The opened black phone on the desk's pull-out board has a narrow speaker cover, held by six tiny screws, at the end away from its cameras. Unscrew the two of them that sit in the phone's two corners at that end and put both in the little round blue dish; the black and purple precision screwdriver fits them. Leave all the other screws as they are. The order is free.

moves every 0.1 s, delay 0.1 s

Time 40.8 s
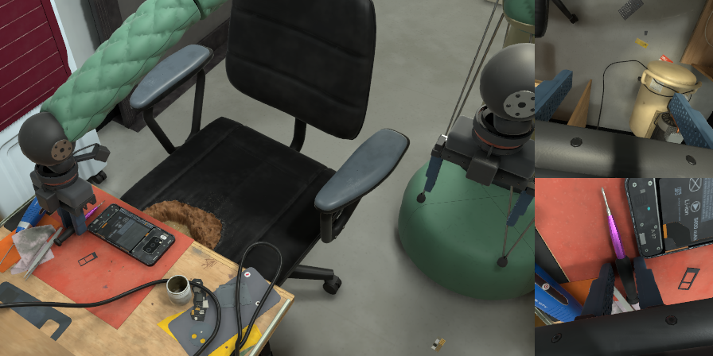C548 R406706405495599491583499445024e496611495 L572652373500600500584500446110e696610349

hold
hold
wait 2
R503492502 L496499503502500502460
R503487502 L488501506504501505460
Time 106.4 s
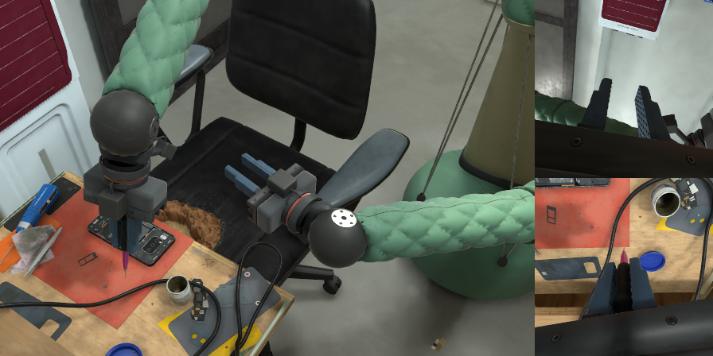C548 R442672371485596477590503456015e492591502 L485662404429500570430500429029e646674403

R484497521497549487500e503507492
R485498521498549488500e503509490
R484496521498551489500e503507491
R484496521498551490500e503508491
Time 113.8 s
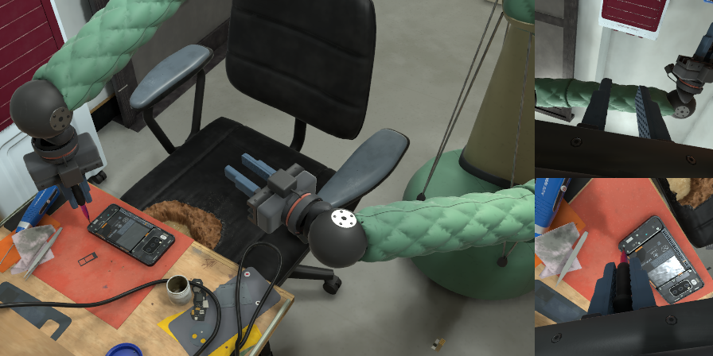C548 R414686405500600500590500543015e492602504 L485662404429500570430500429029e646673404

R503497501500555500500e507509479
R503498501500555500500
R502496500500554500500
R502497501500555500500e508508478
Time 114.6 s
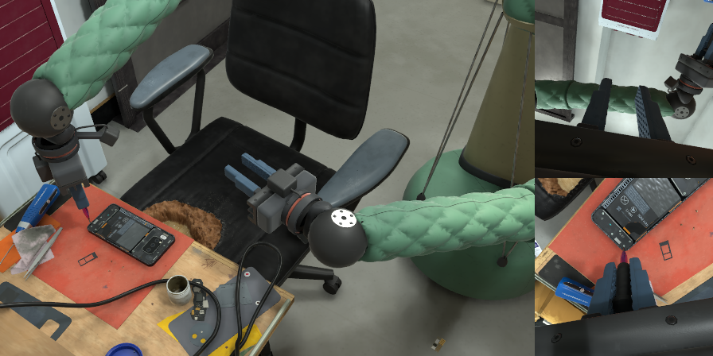C548 R414686405500600500537500407015e492601503 L485662404429500570430500429029e646673404

R502496500500555500500
R502497501500556500500e508510479
R502497501500554500500
R502496500500554500500
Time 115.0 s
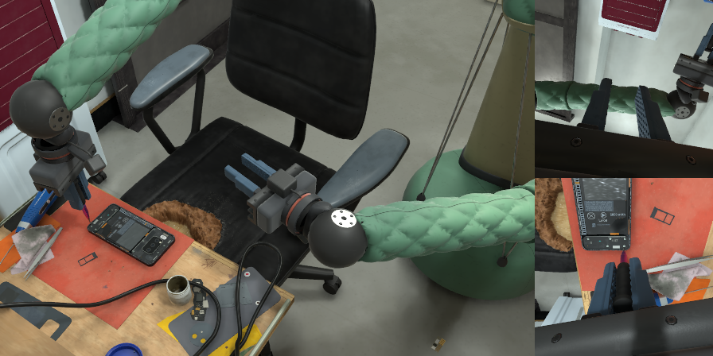C548 R414686405500600500449500414015e492600502 L485662404429500570430500429029e646674404

R502497500500556500500e508509476
R502498500501555501500
R501496500501554501500
R502497501500555500500e509510480
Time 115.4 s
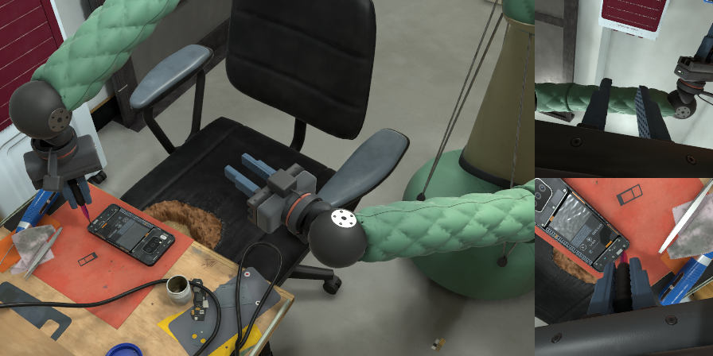C548 R414686404500600500405500468015e492599501 L485662404429500570430500429029e646674404

R501498502500551500500
R501497501500533500500
hold
hold
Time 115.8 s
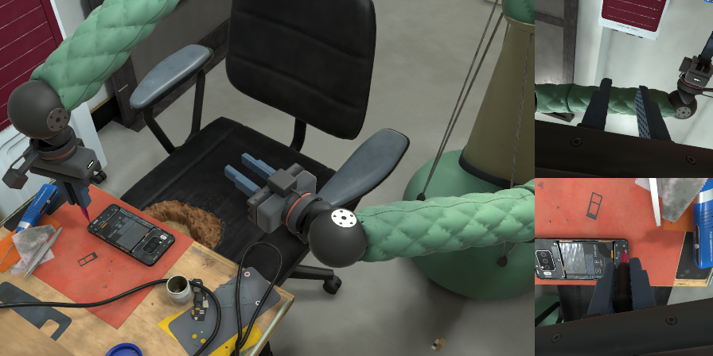C548 R414686404501600500407501536015e493599501 L485662404429500570430500429029e646674404

R502497501500500501500
hold
hold
R503499501
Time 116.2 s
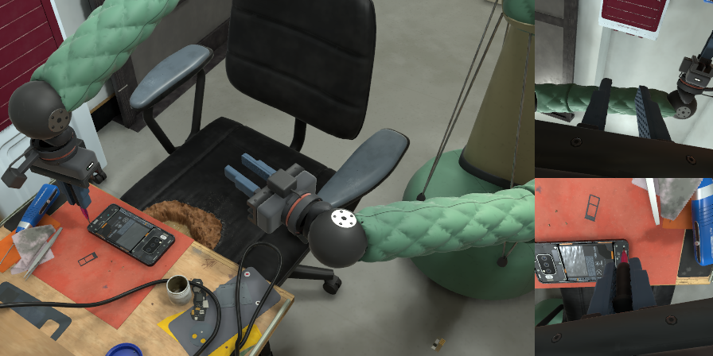C548 R414686404500600500407500536015e493598501 L485662404429500570430500429029e646674404

R503501501
R502503501
R502502501500496500500
R502500501500477500500
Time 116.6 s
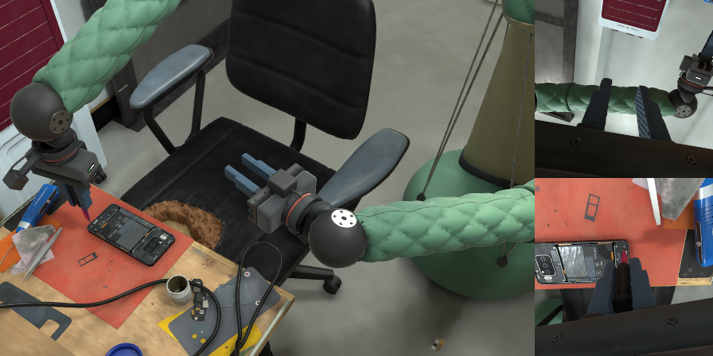C548 R414688404500600500407500536015e493599501 L485662404429500570430500429029e646674404

R502500501500457500500e509515479
R503500501500446500500
R503500501500444500500
R503500502500445500500e507514483
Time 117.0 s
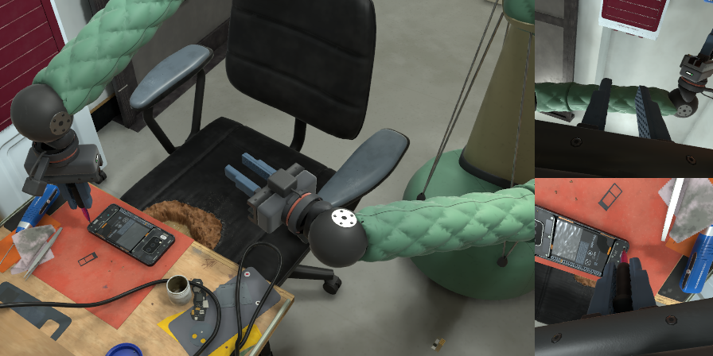C548 R414688404500600500401500484015e493600501 L485662404429500570430500429029e646673404

R502500502500445499500
R502500502500444500500
R503500502500445500500e507512481
R502500502500444500500
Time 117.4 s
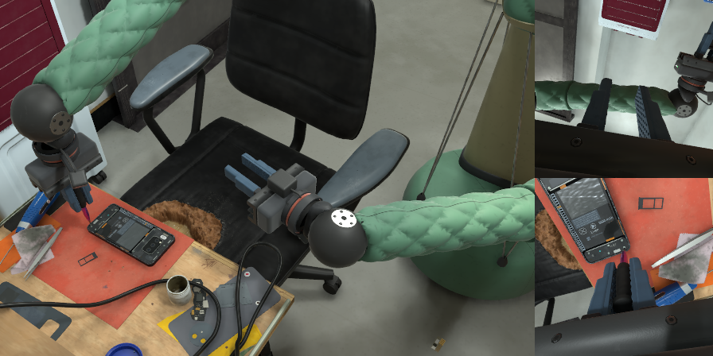C548 R414688404500600500443500418015e493601502 L485662404429500570430500429029e646673404

R502500502500444500500
R502500502500445500500e508513483
R502500502500444500500
R502500502500444500500
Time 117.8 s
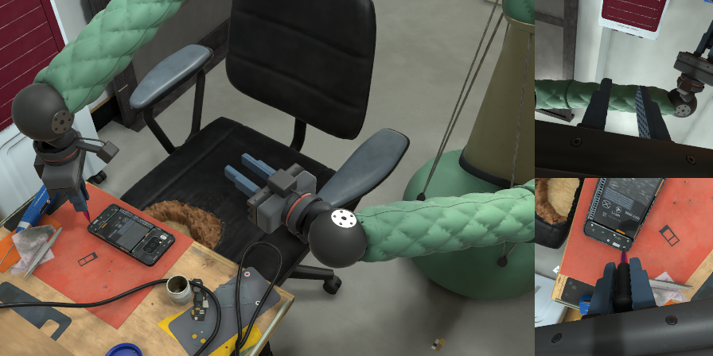C548 R414688405500600500520500402015e492602502 L485662404429500570430500429029e646674404

R502500502500444500500e508512482
R502500502500443500500
R502500501500444500500
R501500501500445500500
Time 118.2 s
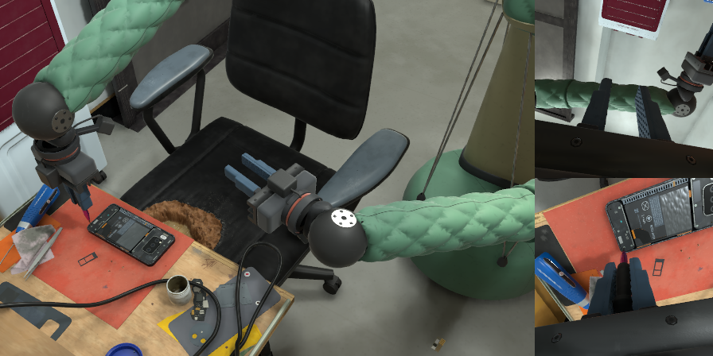C548 R414688405500600500590500457015e492603503 L485662404429500570430500429029e646674404

R501500501500445500500e509512480
R502500501500445500500
R502500501500443500500
R502500501500444500500e508512478
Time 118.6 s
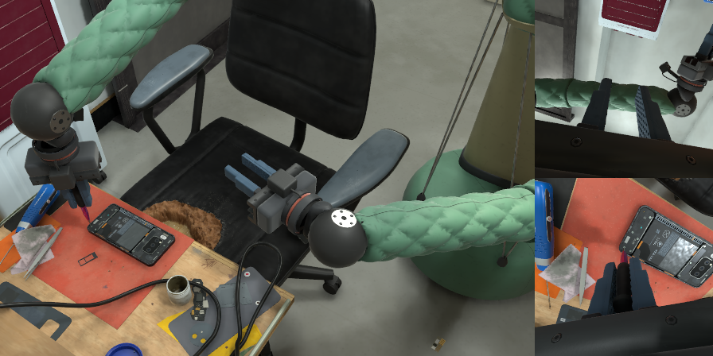C548 R414688405500600500597500525015e492603503 L485662404429500570430500429029e646674404

R502500501500444500500
R502500501500444500500
R502500501500445500500e509511480
R502500501500444500500
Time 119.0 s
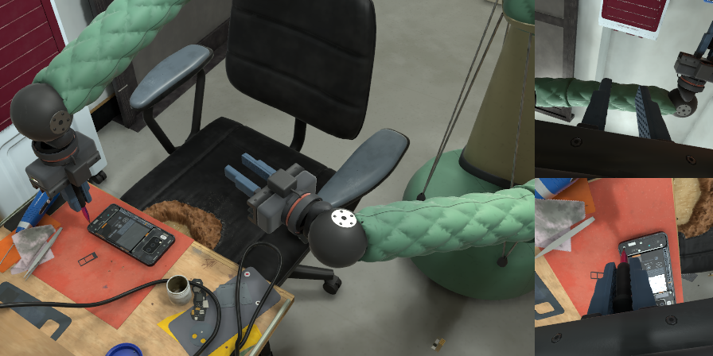C548 R414688405500600500548500588015e493604502 L485662404429500570430500429029e646674404

R502500501500445500500
R502500501500445500500e509511480
R502499501500448500500
R502496501500467500500
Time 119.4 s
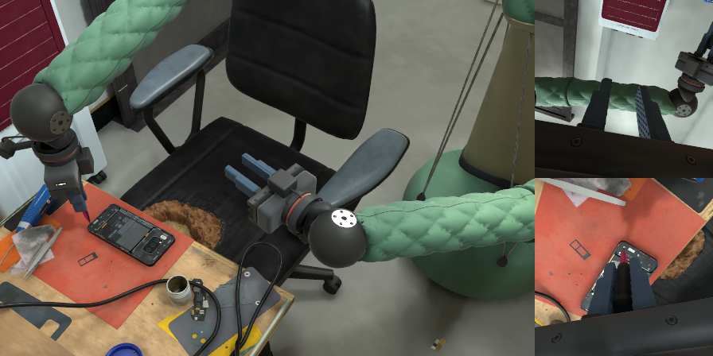C548 R414688405500600500460500592015e493604502 L485662404429500570430500429029e646673404

R502492501500491500500
R502492501500520500500
R502494502500543500500
R502496502500554500500e508507479
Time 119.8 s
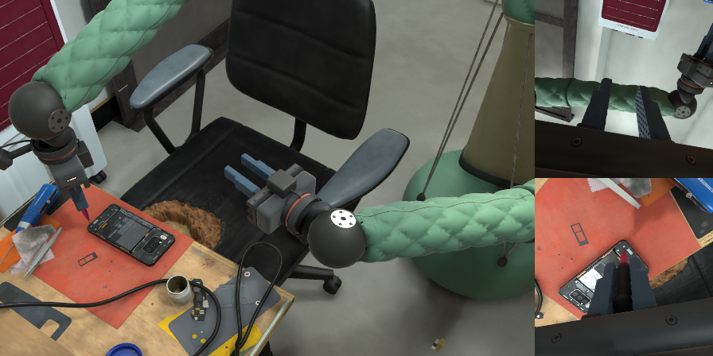C548 R414686404500600500453500589015e492604503 L485662404429500570430500429029e646674404

R501497502500554500500e509505480
R502496501500555500500
R502497502501555500500
R502498502501555500500e509508478
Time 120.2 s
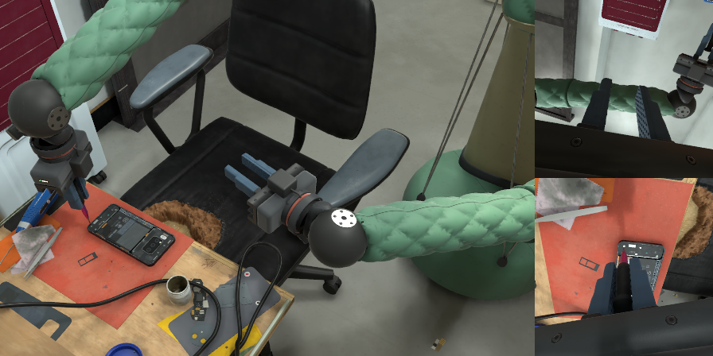C548 R414686405500600500532500595015e492603503 L485662404429500570430500429029e646674404

R503498501500556500500
R503496501500555501500
R503496502500555500500e507508481
R503497501500555500500e508507480
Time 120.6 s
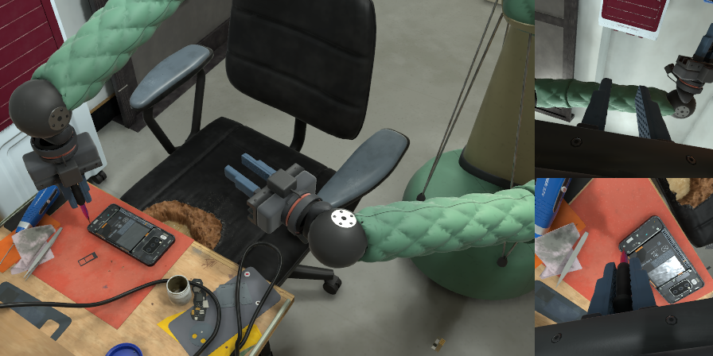C548 R414686405500600500591500542015e492602504 L485662404429500570430500429029e646674404

R502497500500556500500
R503498501501555500500
R502498501500555500500e508508479
R502497501500555500500
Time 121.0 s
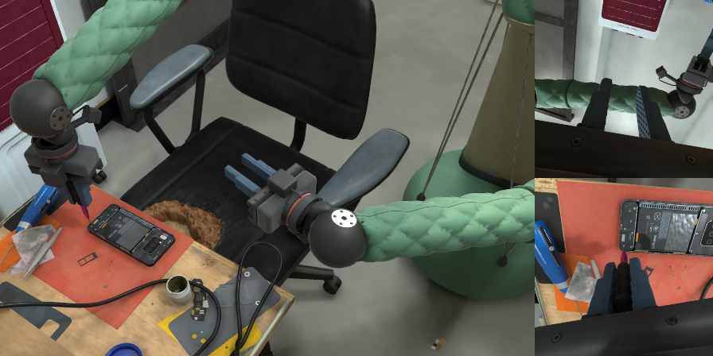C548 R414686405500600500589500455015e492601503 L485662404429500570430500429029e646674404

R502496500500556500500
R503498501500556500500e507510478
R503498500500556500500
R502496500500555501500
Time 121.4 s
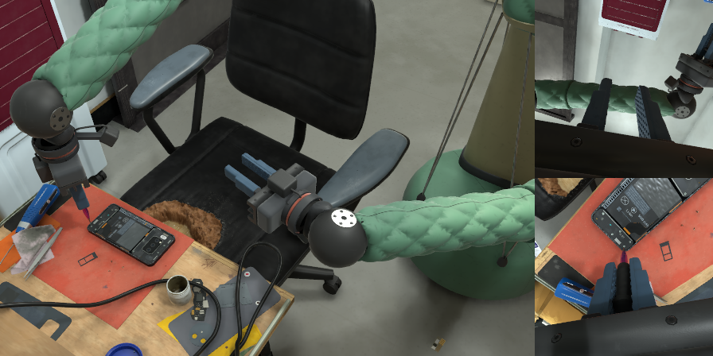C548 R414686405500600500527500404015e492600503 L485662404429500570430500429029e646674404

R502497500500554500500e508509477
R502497501500555500500
R502496500500555500500
R502497500500556500500
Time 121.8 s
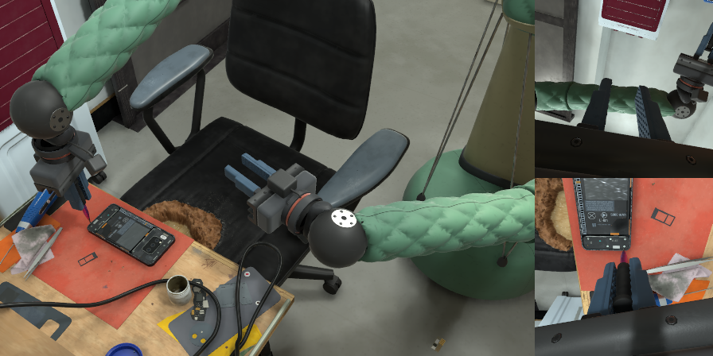C548 R414686405500600500459500409015e492600502 L485662404429500570430500429029e646674404

R501498500500555500500e509509476
R501498501501556501500
R501496500501555501500
R502497501500556500500
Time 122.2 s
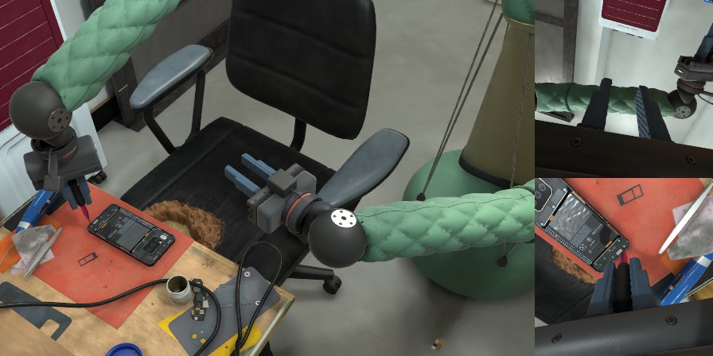C548 R414686404500600500403500477015e493599501 L485662404429500570430500429029e646674404

R502497501500551500500e509509478
R501497502500533500500
R502496500500513501500
hold
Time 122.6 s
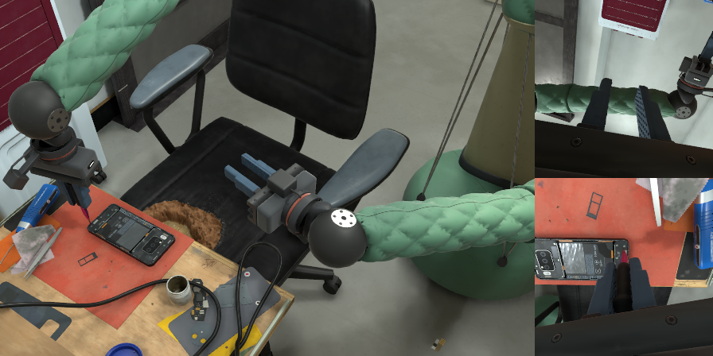C548 R414686404501600500406501534015e493598501 L485662404429500570430500429029e646674404

hold
R502499501
R502501501
R502502501
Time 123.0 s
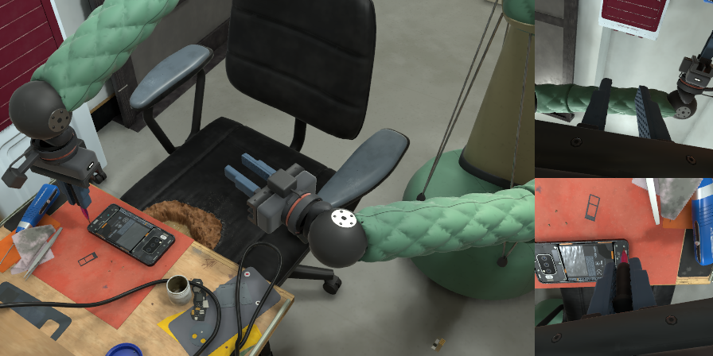C548 R414687404500600500407500536015e493599501 L485662404429500570430500429029e646674404

R502502501500496500500
R503500501500477500500
R503500501500457500500
R503500502500446500500e507514481
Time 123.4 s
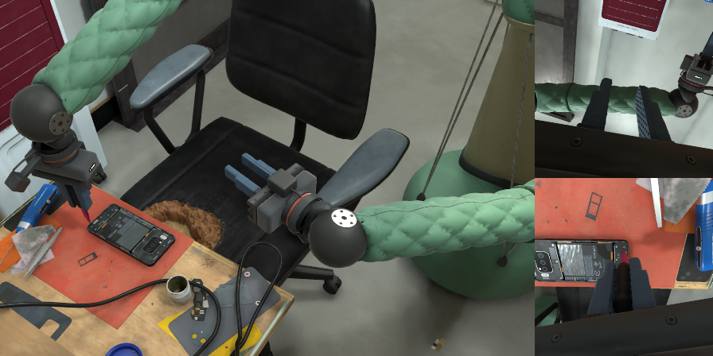C548 R414688404500600500403500524015e493599501 L485662404429500570430500429029e646674404

R503500502500444499500
R503500502500444500500
R503500501500445500500
R502500502500445500500e507513480
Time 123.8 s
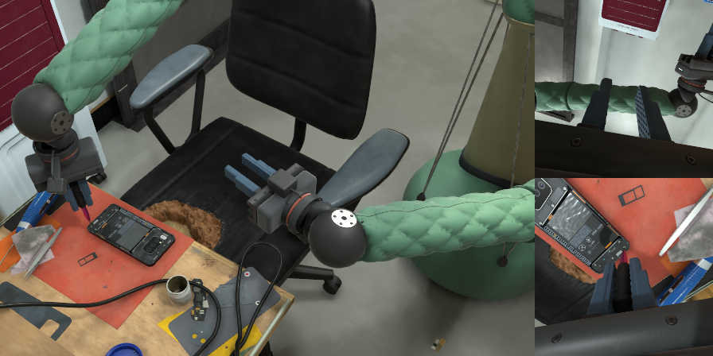C548 R414688404500600500421500439015e492601502 L485662404429500570430500429029e646674404

R502500502500444500500
R502500502500443500500
R502500502500443500500e508514482
R502500502500445500500
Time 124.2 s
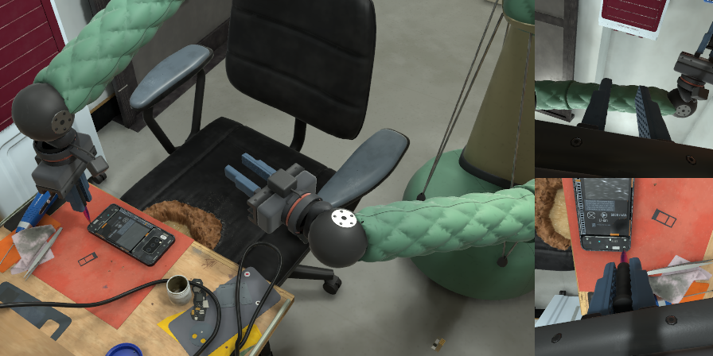C548 R414688405500600500480500402015e492601502 L485662404429500570430500429029e646674404

R502500502500443500500
R502500502500444500500e508513481
R502500502500444500500
R502500502500444500500
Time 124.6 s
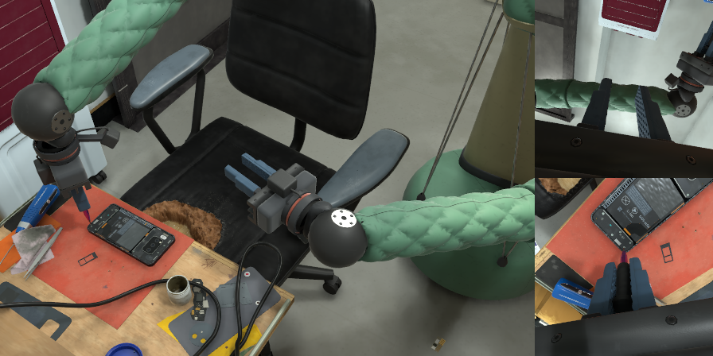C548 R414687405500600500565500424015e492602503 L485662404429500570430500429029e646673404

R502500502500444500500e507512479
R501500502500444500500
R502500501500445500500
R502500501500445500500
